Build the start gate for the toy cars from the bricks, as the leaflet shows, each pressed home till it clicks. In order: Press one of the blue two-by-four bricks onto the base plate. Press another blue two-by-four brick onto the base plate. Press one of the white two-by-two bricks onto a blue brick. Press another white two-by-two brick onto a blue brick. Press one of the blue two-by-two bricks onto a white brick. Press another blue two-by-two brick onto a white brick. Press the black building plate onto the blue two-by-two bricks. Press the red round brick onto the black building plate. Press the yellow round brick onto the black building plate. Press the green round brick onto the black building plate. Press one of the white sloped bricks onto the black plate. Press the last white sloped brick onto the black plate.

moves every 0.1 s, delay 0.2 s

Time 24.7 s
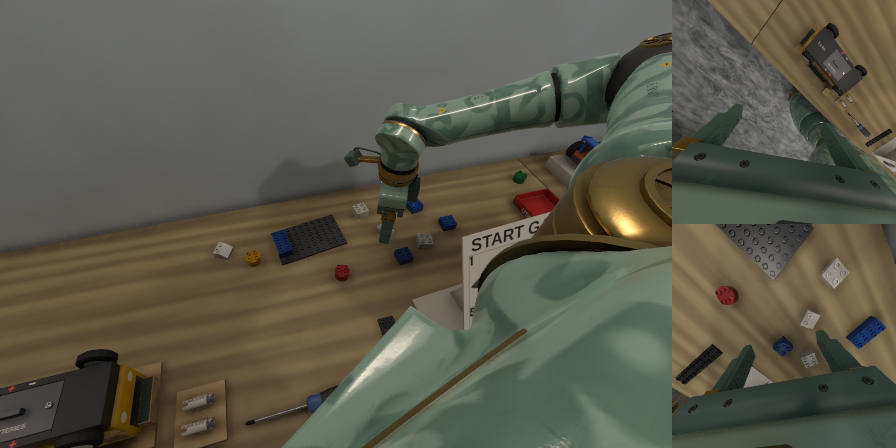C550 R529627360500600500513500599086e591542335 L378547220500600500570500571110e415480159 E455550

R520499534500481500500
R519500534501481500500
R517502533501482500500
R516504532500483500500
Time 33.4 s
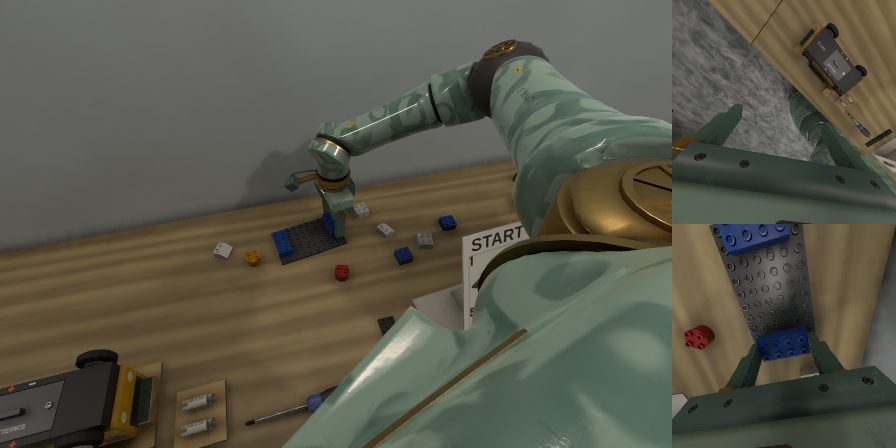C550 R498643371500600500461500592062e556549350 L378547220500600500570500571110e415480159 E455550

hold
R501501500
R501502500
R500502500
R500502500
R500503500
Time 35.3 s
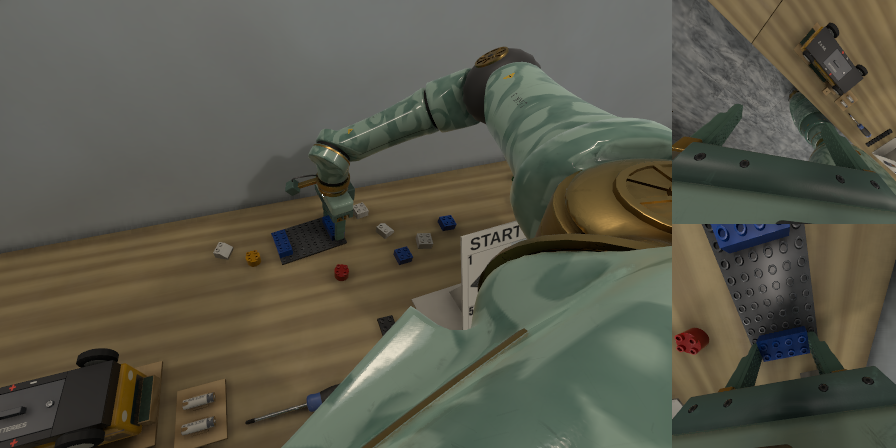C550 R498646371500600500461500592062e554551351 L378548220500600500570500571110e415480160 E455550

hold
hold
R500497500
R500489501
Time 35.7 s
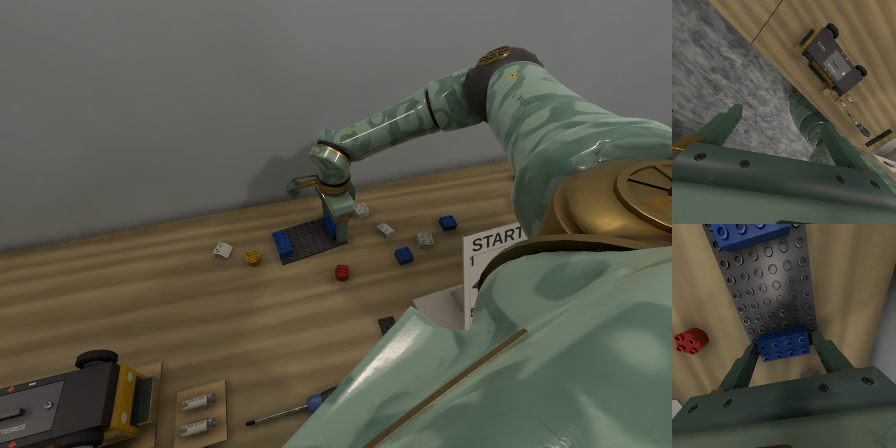C550 R498646371500600500461500592075e555551350 L378547220500600500570500571110e415480159 E455550

R500480500
R504476499500501500500
R509478498500501500478
R515482497499503500500
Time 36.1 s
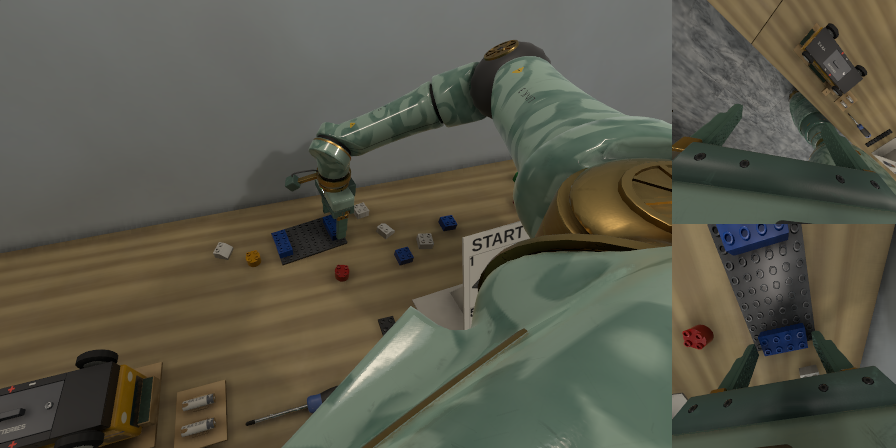C550 R499641371500600501461499592075e558547350 L378547220500600500570500571110e415480159 E455550

R522487496499505500500
R530491495500506500500
R537494493500508500500
R543498492500509500500
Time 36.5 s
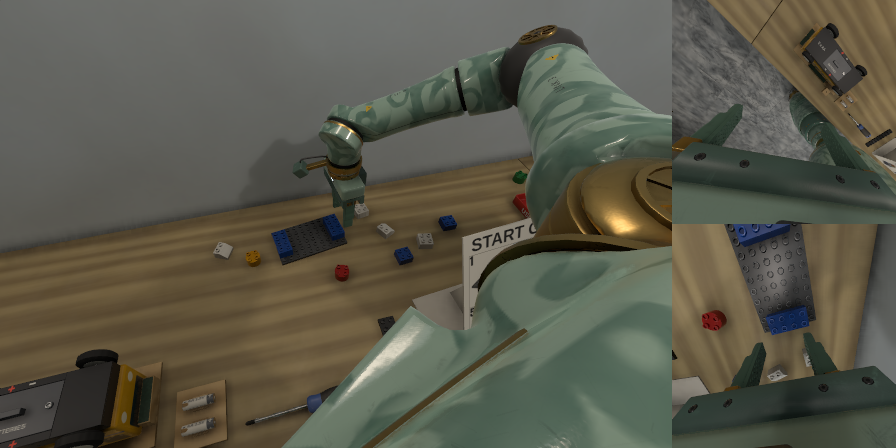C550 R506633369500600500466500594053e569544348 L378548220500600500570500571110e415480159 E455550

R547500492500510499500
R548502492500511499500
R547504491500511500500
R542505492500509500500
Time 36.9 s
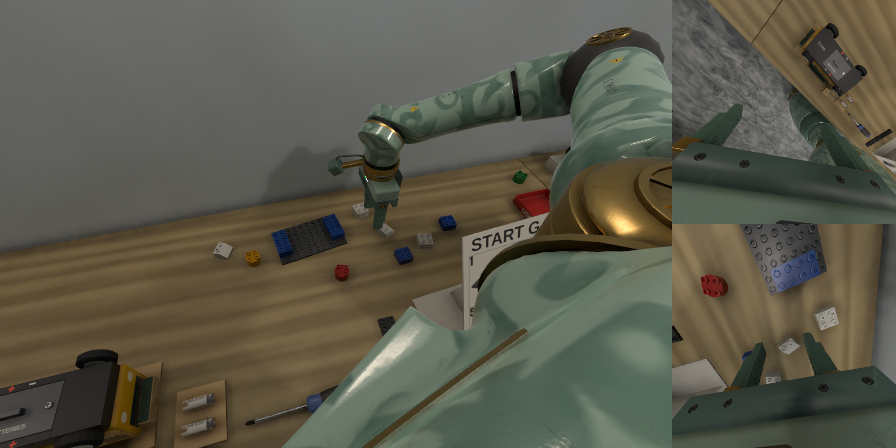C550 R526633366500600500480500598053e586543339 L378547220500600500570500571110e415480159 E455550

R537504493499508499500
R530503495499506499500
R525503495500504500500
R519502496500503500500
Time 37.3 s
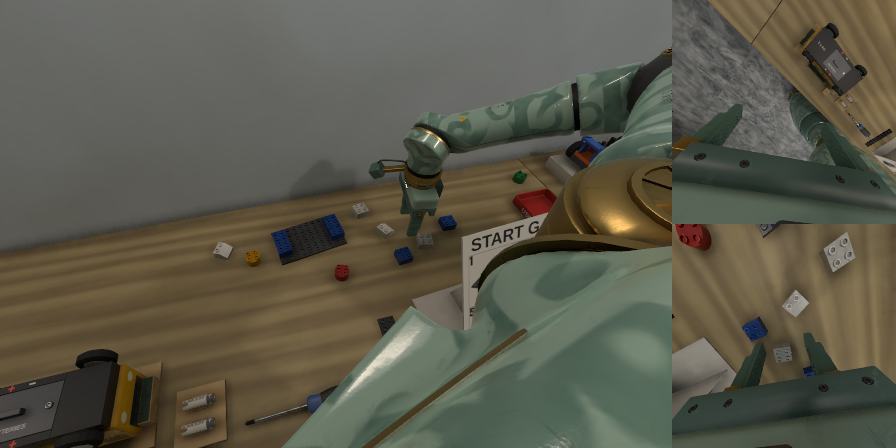C550 R543635363500600500494500600053e597542330 L378547220500600500570500571110e415480159 E455550

R514501497
R510501498e505501493
R506501499e504503494
R503500500
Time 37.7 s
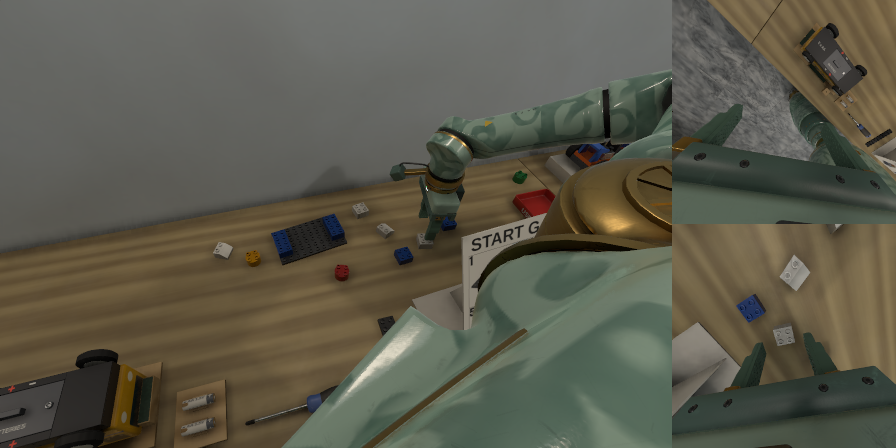C550 R551636361500600500497500600053e601542326 L378547220500600500570500571110e415480159 E455550

hold
hold
hold
hold
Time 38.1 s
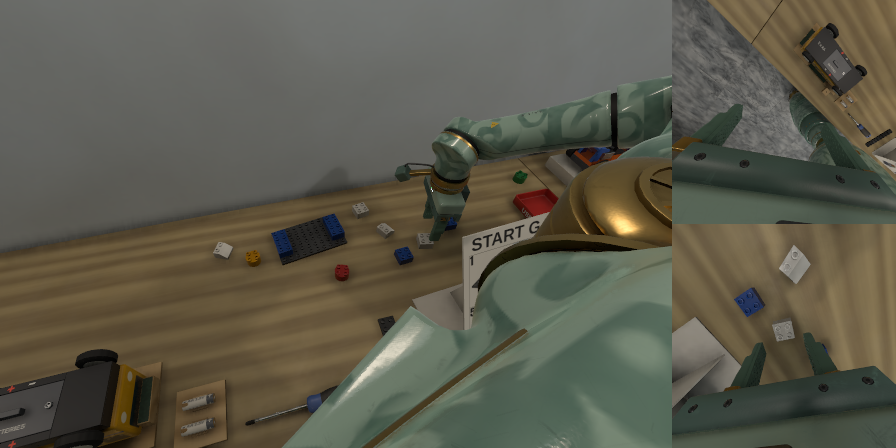C550 R552636361500600500497500600053e602542325 L378547220500600500570500571110e415480159 E455550

R500508499
R500517499
R500521499
R500519499
R500515499
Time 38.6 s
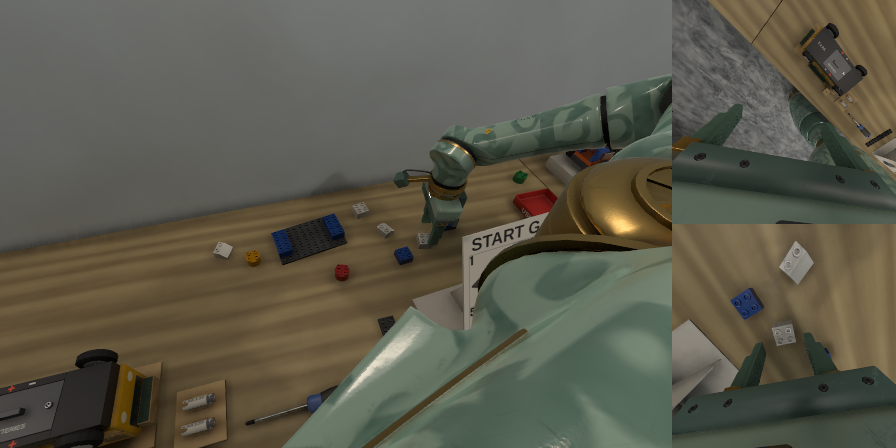C550 R552642361500600499497501600053e599543328 L378547220500600500570500571110e415480159 E455550

R501511499
R500507500
R500506500
hold
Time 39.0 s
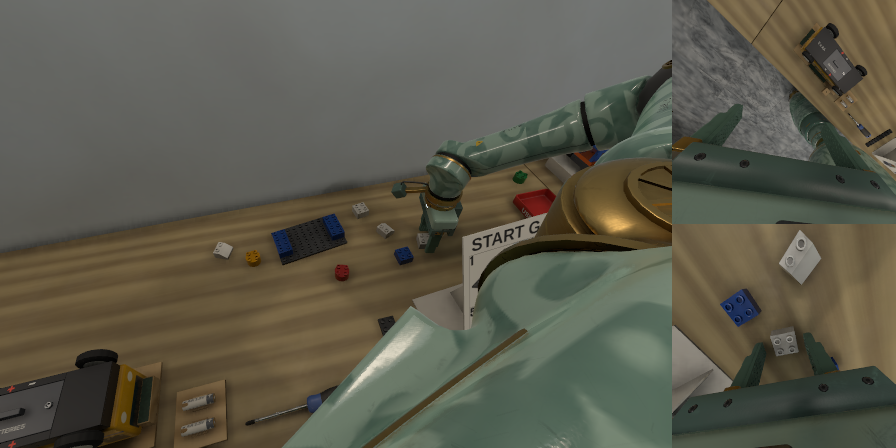C550 R552647361500600500497500600053e596543331 L378547220500600500570500571110e415480159 E455550

hold
hold
R500499500501500500460
R500500500501500500460
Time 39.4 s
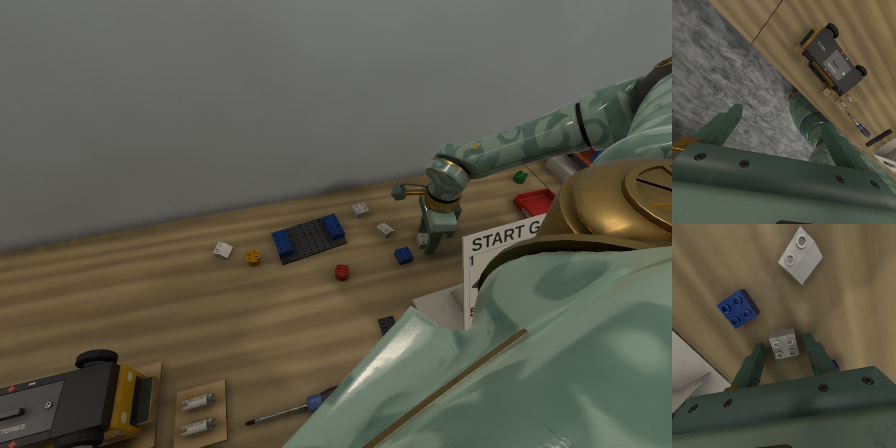C550 R552648361500600500497500600053e596544331 L378547220500600500570500571110e415480159 E455550

R500500500500500500461
hold
hold
hold
hold
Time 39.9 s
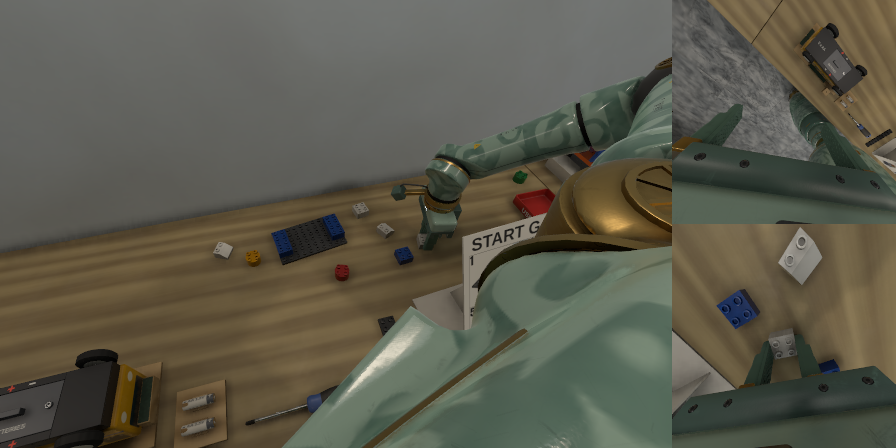C550 R552648361500600500497500600030e596544331 L378547220500600500570500571110e415480159 E455550

hold
R500489499
R498477499
R492471500500499500500
R485470500500498500500
R477472500500496500500
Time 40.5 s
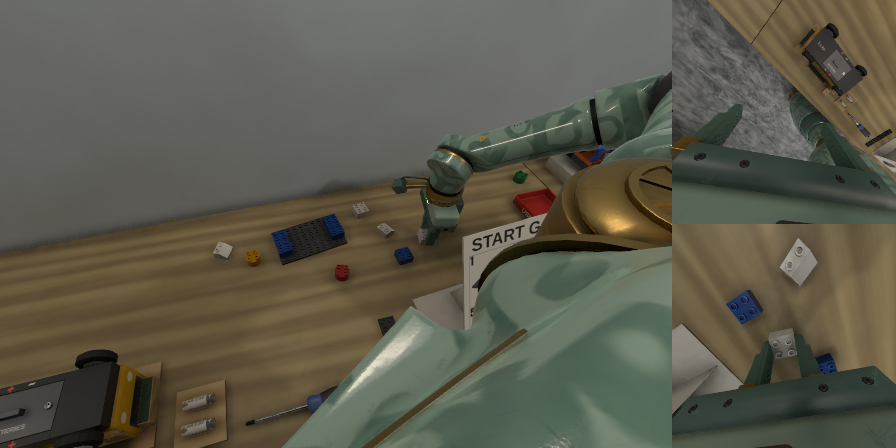C550 R550640361500600500496500600030e599542328 L378547220500600500570500571110e415480159 E455550

R469476499499495500500
R461480498499495500500
R455483498500494500500
R452487499500493500500
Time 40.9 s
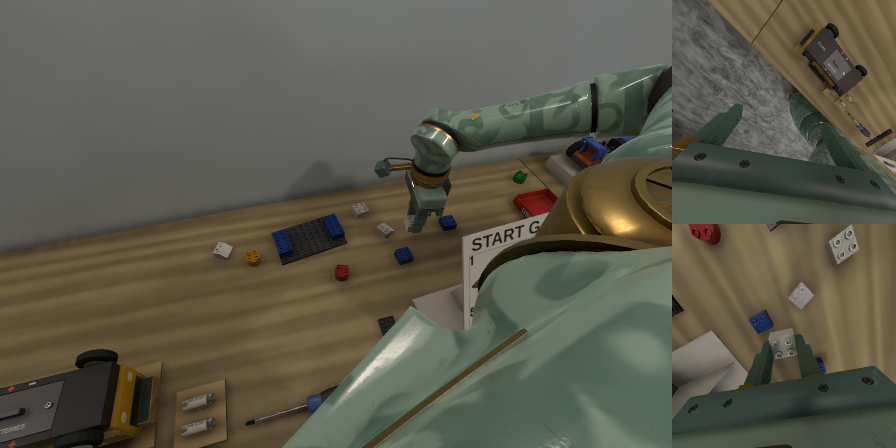C550 R540630360500600500491500600030e598542330 L378547220500600500570500571110e415480159 E455550

R450490498500493500500
R449492498500494501500
R448494498500493501500
R448496498500493500500
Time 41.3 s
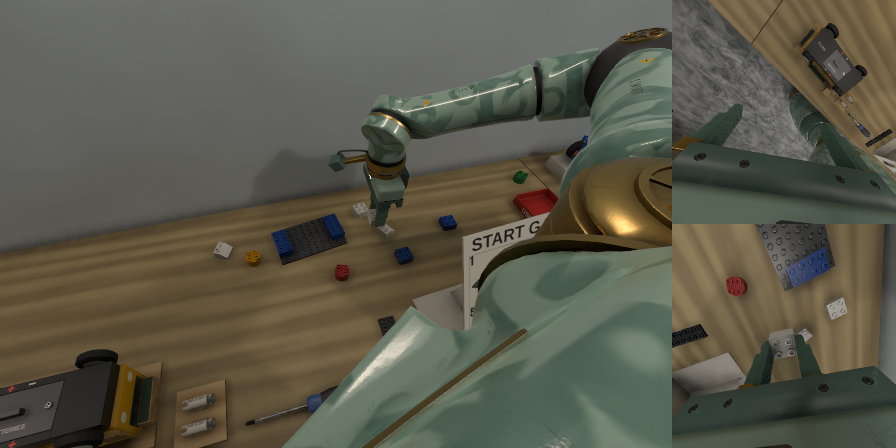C550 R516624360500600500480500598030e581542342 L378547220500600500570500571110e415480159 E455550

R449497498500493500500
R448497498500493501500
R449499498500493501500
R453503498500494501500
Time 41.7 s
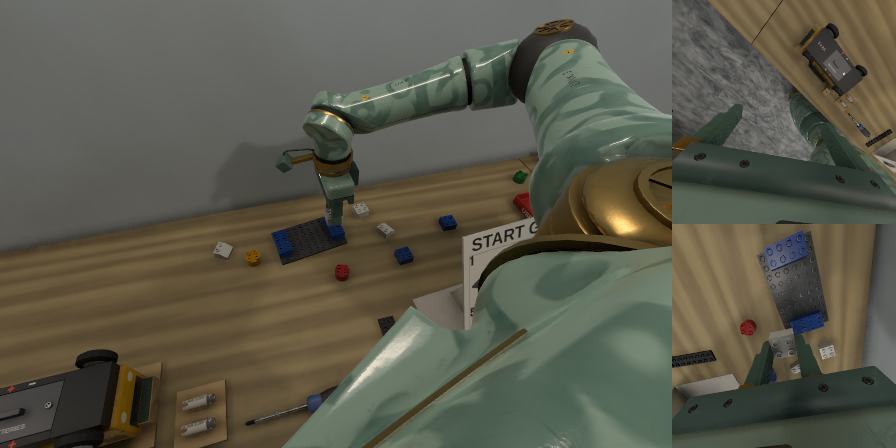C550 R493623359501600500469500595030e560544350 L378547220500600500570500571110e415480159 E455550

R458506498500495501500
R465511498500496501500
R473515499
R483520499501499500500
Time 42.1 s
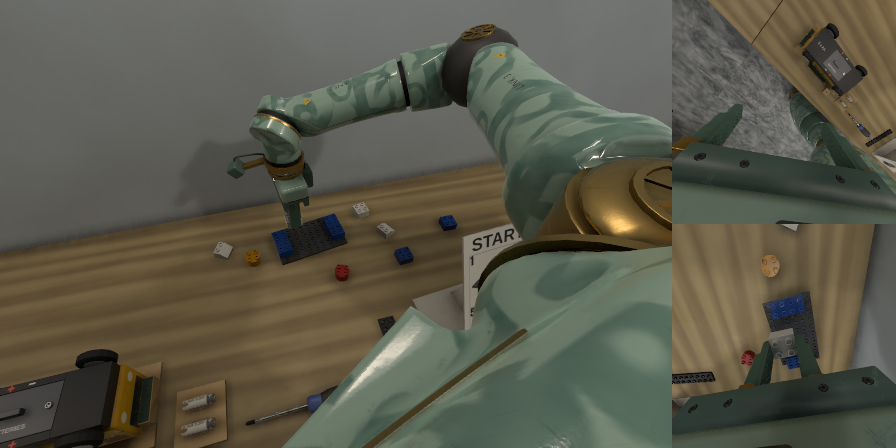C550 R474626358500600499462501592030e542546352 L378547220500600500570500571110e415480159 E455550

R492522500
R498519500
R501515500
R501510500
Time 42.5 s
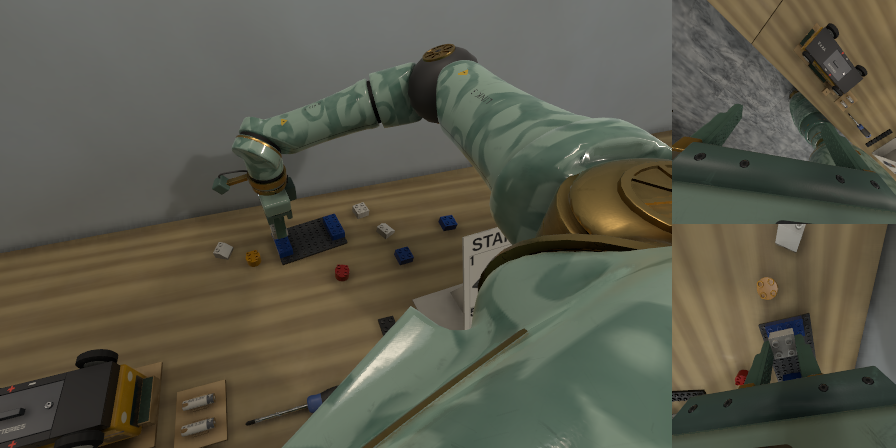C550 R469634358501600500461500592030e535552351 L378547220500600500570500571110e415480159 E455550

R501507500
R500503500
hold
hold
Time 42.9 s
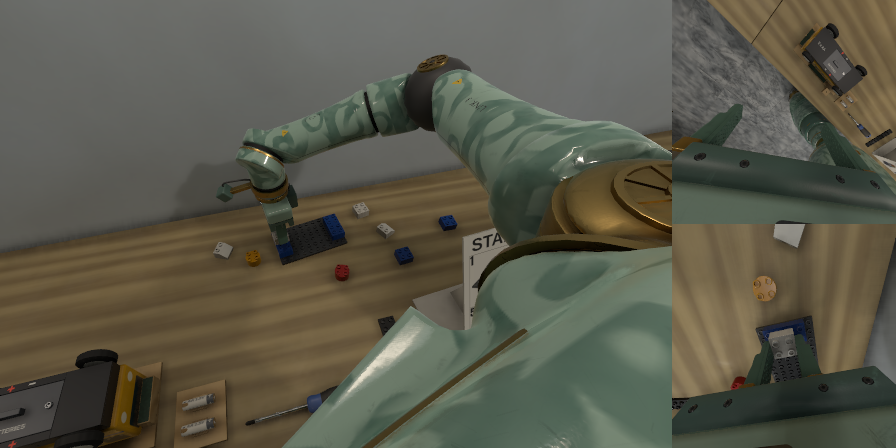C550 R469638358500600500461500592030e535553350 L378547220500600500570500571110e415480159 E455550

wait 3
R501500501
R501501502500499500500
R500503501
R500503500
R501502499
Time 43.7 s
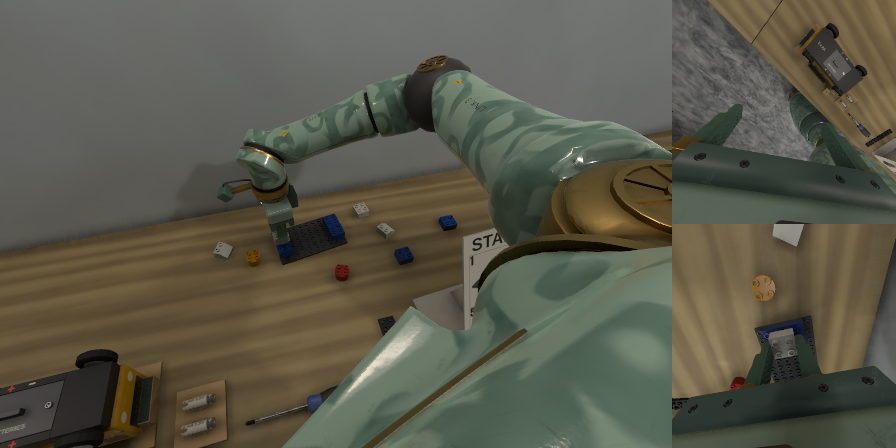C550 R469638359500600500460500592030e534554350 L378547220500600500570500571110e415480159 E455550

R501502499
R500503500
R500503500
R500505500
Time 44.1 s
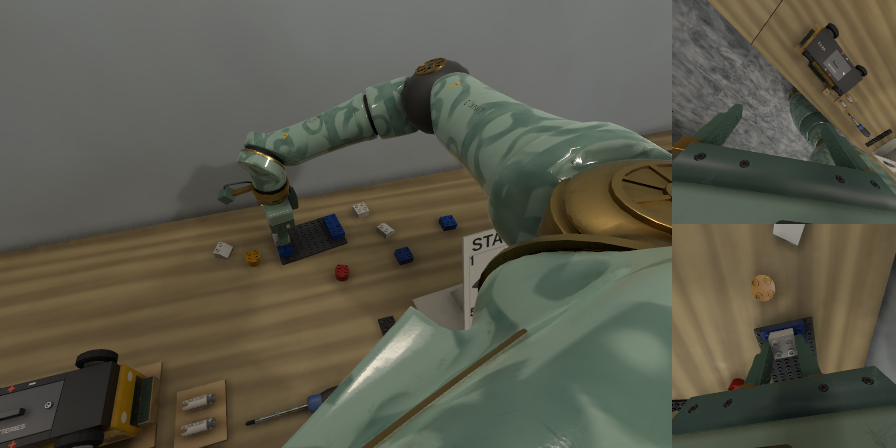C550 R469640358500600500460500592030e534555350 L378547220500600500570500571110e415480159 E455550

R501508500
R501510500
R501510500
hold
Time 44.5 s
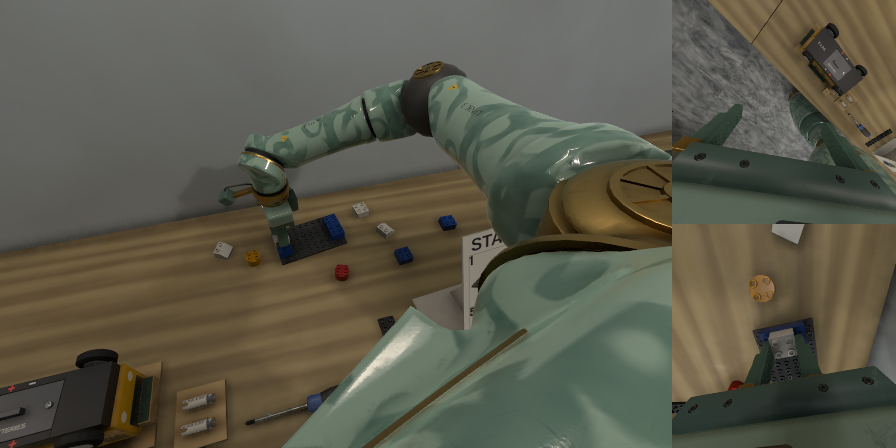C550 R469641359500600500460500592030e533555350 L378547220500600500570500571110e415480159 E455550

hold
hold
R501505500
R501501500499500500513
R501500500
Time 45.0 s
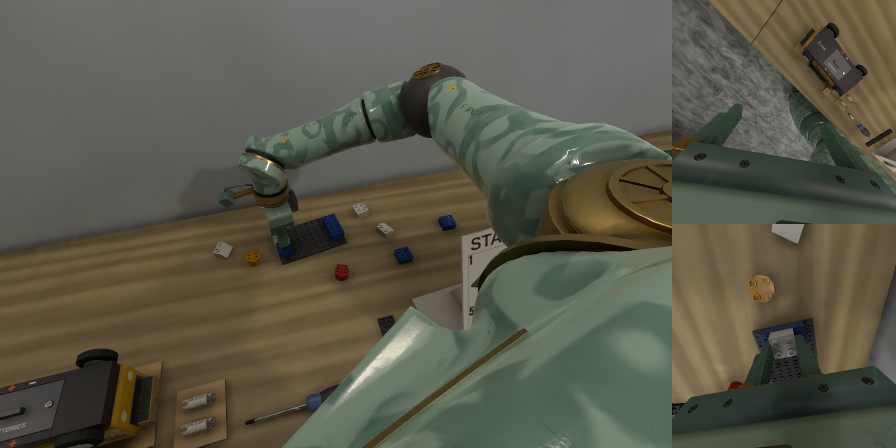C550 R469641359500600501460499592030e533556350 L378547220500600500570500571110e415480159 E455550

hold
R500498499
R500497499
R500488500
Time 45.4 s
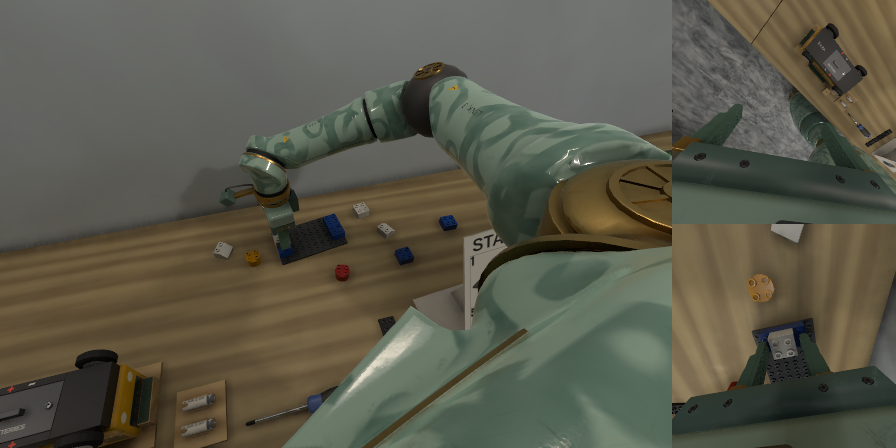C550 R469641358500600500460500592043e534555350 L378547220500600500570500571110e415480159 E455550

R501478501
R505475503e508482503
R510478506500500500510
R518484510500499500500
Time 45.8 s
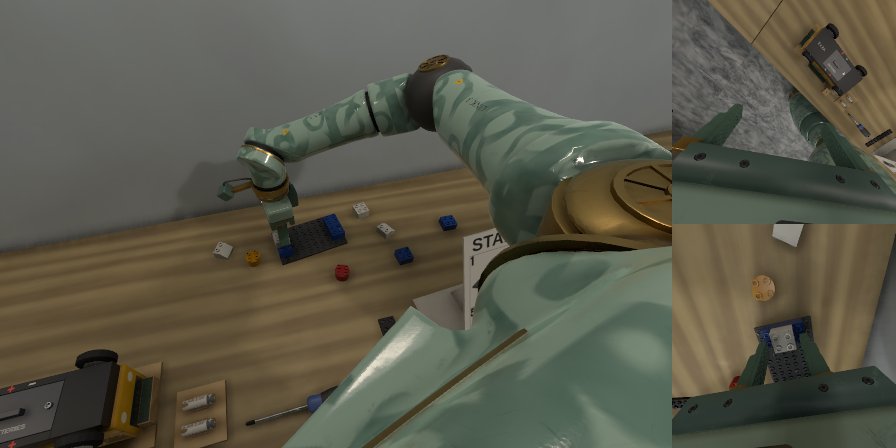C550 R469635359500600500460500592043e536550351 L378547220500600500570500571110e415480159 E455550

R526491514
R533496519500499500500
R540500523
R543504525500499500500
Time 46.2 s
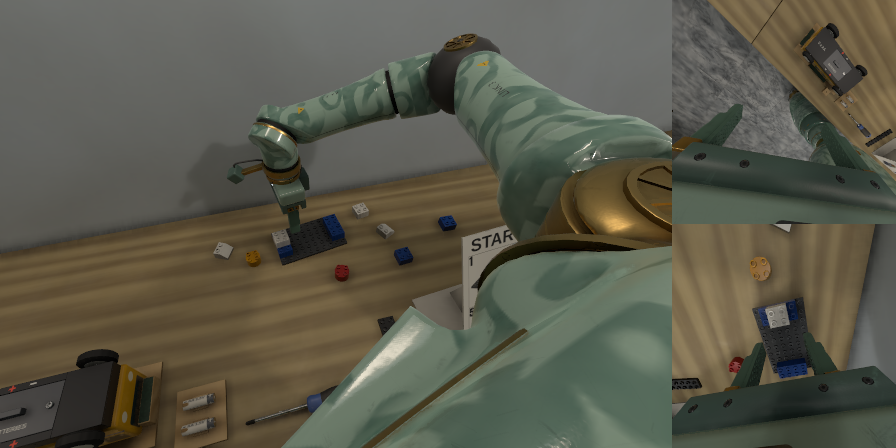C550 R478629364500600500459500591053e547547352 L378548220500600500570500571110e415480159 E455550

R545507526500498500500
R545509526
R543510525
R537509522501499499500
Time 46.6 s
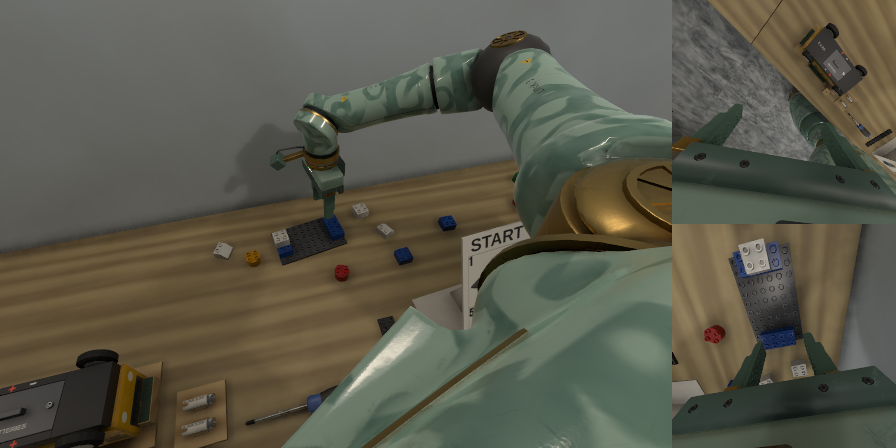C550 R497632375499600500457500591053e560547350 L378548220500600500570500571110e415480159 E455550

R530507517
R522505512
R515503508500500500500
R510502506
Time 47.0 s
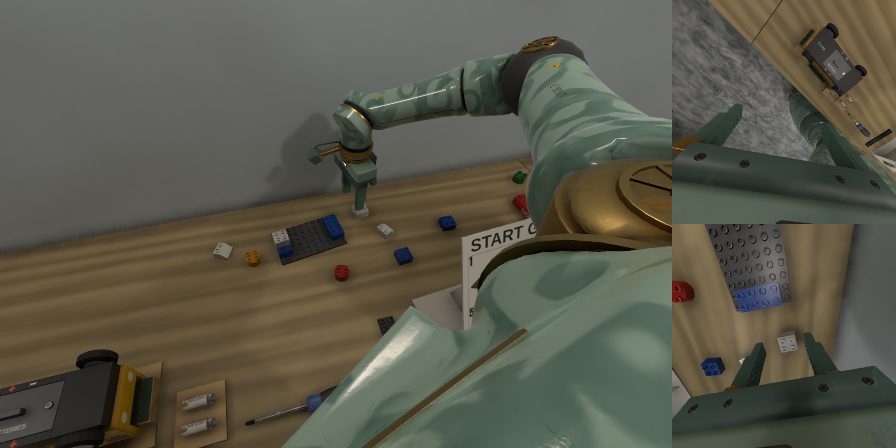C550 R512635384500600500457500590053e566548348 L378548220500600500570500571110e415480159 E455550

R506501504
R503500502
hold
hold
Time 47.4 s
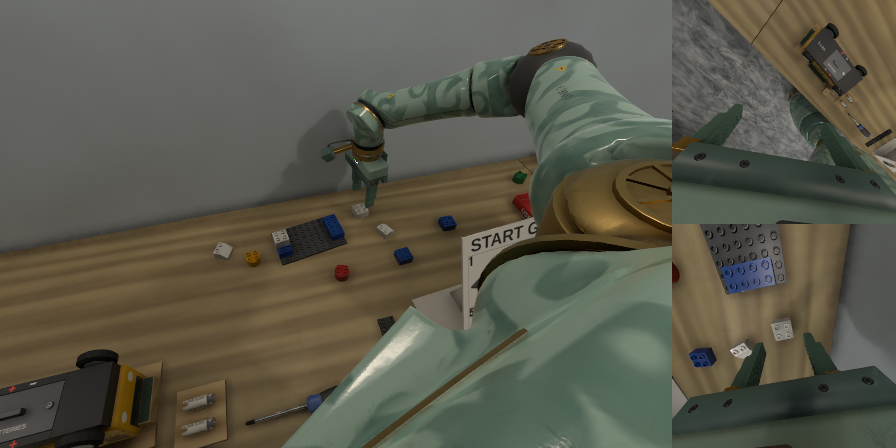C550 R516636386500600500456500590053e567548348 L378548220500600500570500571110e415480159 E455550

hold
R500500499
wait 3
R499507498
R497515496500501500500
R497519497
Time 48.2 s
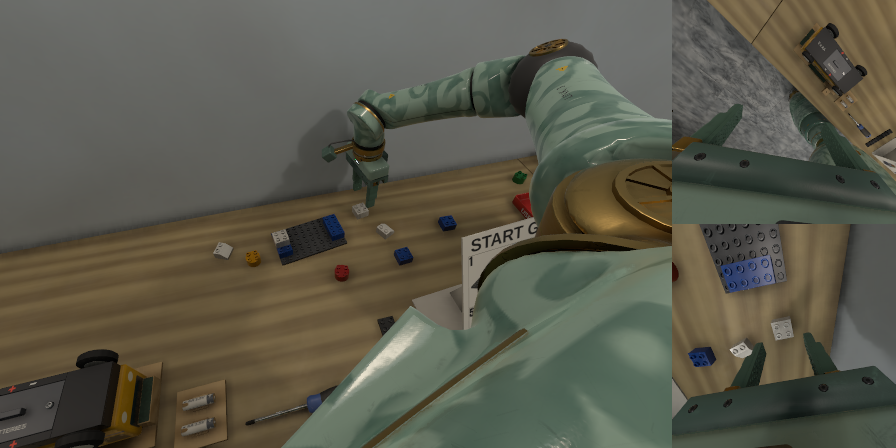C550 R516637386500600500456500590053e567548348 L378548220500600500570500571110e415480159 E455550

R499519498500501500500
R500515499
R501511500
R500507500
